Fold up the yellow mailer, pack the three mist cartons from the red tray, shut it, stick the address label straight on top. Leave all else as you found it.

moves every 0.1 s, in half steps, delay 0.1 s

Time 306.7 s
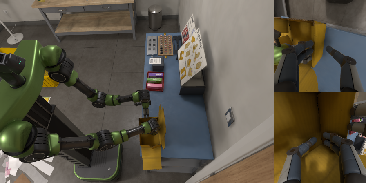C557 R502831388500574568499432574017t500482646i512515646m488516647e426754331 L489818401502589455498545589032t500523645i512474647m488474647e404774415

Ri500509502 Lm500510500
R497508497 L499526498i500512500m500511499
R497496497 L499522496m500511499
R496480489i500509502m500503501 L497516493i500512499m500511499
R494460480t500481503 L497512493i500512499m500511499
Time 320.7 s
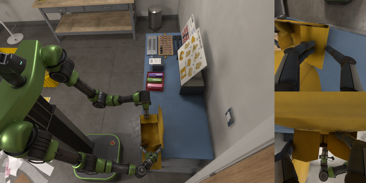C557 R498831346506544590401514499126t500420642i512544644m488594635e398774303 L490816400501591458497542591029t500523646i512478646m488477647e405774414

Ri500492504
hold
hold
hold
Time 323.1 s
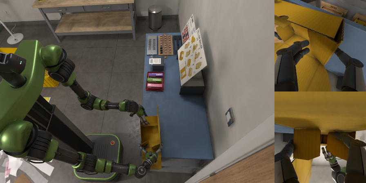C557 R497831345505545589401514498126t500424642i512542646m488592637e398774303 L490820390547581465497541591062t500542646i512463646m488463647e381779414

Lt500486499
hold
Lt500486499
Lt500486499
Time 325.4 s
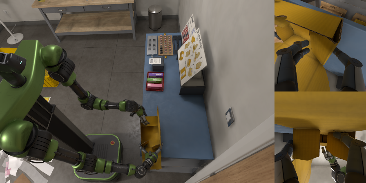C557 R497831345505544589401514499126t500421642i512542646m488591638e398775303 L490820391547581465497541591058t500538645i512463646m488463647e381779414

Rt500507503i500499502
hold
Lt500485498
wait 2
Rt500498498i500502501m500495503 L499502494
L500502498
Rt500498498 L500500502
Rt500500499i500502501 L499500504t500486498
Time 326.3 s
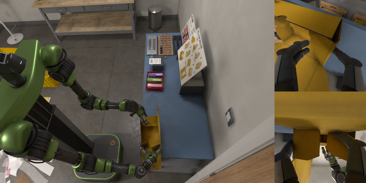C557 R497831345505545589401514499126t500420641i512541646m488590638e398775303 L490820391547581465498541591057t500537645i512463646m488463647e381779414

Rt500503501 L500500502t500488498
Rt500506503i500501501
Lt500492499
Lt500493499
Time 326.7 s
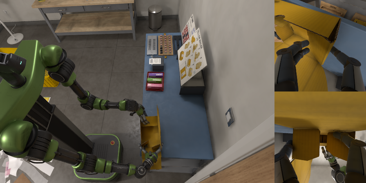C557 R497831345505544589401514498126t500421641i512542646m488591637e398775303 L490820392547581464498541591053t500533645i512463646m488463647e381779414

Rt500502502i500500501m500496503 Lt500494499
Rt500503502i500499501 Lt500495499
Rt500502502i500498501m500506496 Lt500496500
Rm500505497 Lt500497500
hold
Rt500502502m500502498 Lt500497499
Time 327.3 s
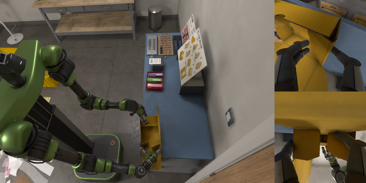C557 R497831345505544589401514499126t500420642i512542646m488596634e398775303 L490820392547581464498542591055t500535646i512463646m488463647e381779414

Rm500502498
Rt500501501 Lt500497499
Lt500497500
Lt500498500
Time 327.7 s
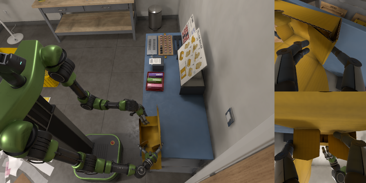C557 R497831345505544589401514499126t500419642i512542646m488599632e398775303 L490820392547581464498542591057t500536645i512463646m488463647e381779414

hold
Lt500499500
Lt500500499
Lt500501500
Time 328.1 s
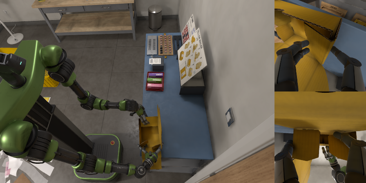C557 R497831345505544589401514499126t500418642i512542646m488599631e398775303 L490820392546581464498542591056t500536645i512463646m488463647e381779414

hold
hold
hold
Lt500501500
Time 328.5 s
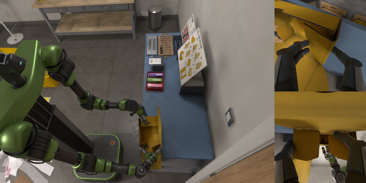C557 R497831345505544589401514499126t500418642i512542646m488600631e398775303 L490820392546581464498542591058t500538645i512463646m488463647e381779414

L500500498
L502500492502498500500
L501500488
L501502486t500499500
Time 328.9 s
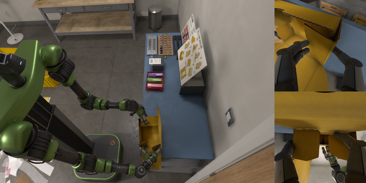C557 R497831345505544589401514499126t500418642i512542646m488600631e398775303 L490820391546581464498542591059t500539645i512463646m488463647e381779414

L501502488
hold
hold
Lt500498500
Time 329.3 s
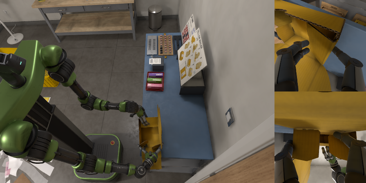C557 R497831345505544589401514499126t500418642i512542646m488600631e398775303 L490820389546581465497541591060t500540645i512463646m488463647e382779414

Lt500497500
hold
Rt500495497i500501501m500493505
Rt500492495i500501502m500489507
Rt500490494i500501503m500487509 Lt500496500
Rt500493496i500500503m500485509
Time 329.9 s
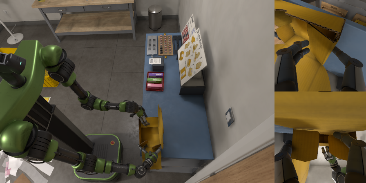C557 R497831345505545589401514499126t500413639i512542645m488596633e398775303 L490820389546582465497541591060t500540645i512463646m488463647e382779414

Rt500499500
Rt500508505i500502502m500490506
Lt500495500
Ri500503499m500506496
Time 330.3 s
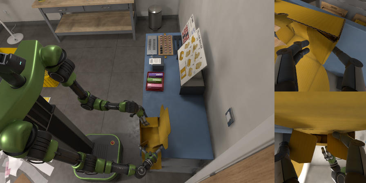C557 R497831345504545589401514498126t500408636i512541647m488590637e398774303 L490820389546582465497540591060t500540645i512463646m488463647e382779414

Ri500504499m500508495
Rt500507504i500505498m500505497 L500500498t500495500
Rt500522511i500505500m500495505
Rt500523511i500504502m500493506
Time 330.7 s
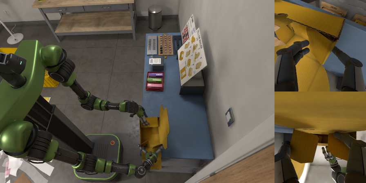C557 R497831345506544589401514499126t500411638i512543645m488597633e398775303 L490820390546582465497540591059t500539645i512463646m488463647e382779414

Rt500524511i500500503m500486510 Lt500495500
Rt500524509i500497504
Rt500524507
Rt500524507i500495502
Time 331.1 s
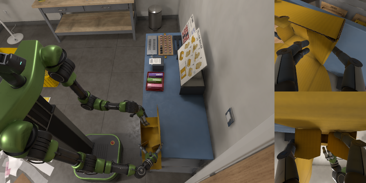C557 R498830345507544590401515500126t500425645i512544647m488595635e398775303 L490820389546582466497540591060t500539646i512463646m488463647e382779414

hold
Lt500494500
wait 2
Rt500496498i500497497m500500501
Rt500493497i500499497
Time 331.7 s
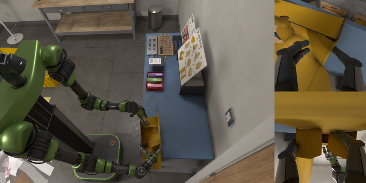C557 R498830345506544590401514500126t500427646i512545648m488595635e398775303 L490820390546582466497540591059t500539646i512463646m488463647e382779414

Rt500492496i500500497
Rt500497499i500499498m500499501
Rt500504503i500499501 Lt500494499
Rt500512506i500499503
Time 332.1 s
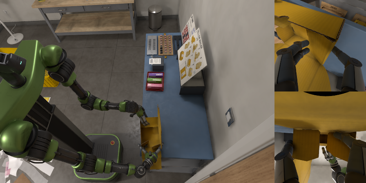C557 R497831346506544590401514500126t500416641i512542644m488596634e398775303 L490820390546582466497540591059t500538646i512463646m488463647e382779414

hold
hold
Ri500499503
Ri500498503
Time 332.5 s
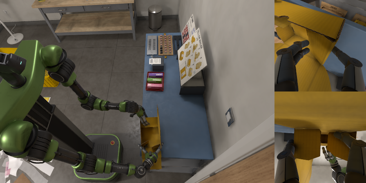C557 R497831345506544589401514500126t500420644i512543645m488597634e398775303 L490820390546582466497540591059t500538645i512463646m488463647e382779414

Ri500496503
Ri500496503
Ri500495503
Ri500495502
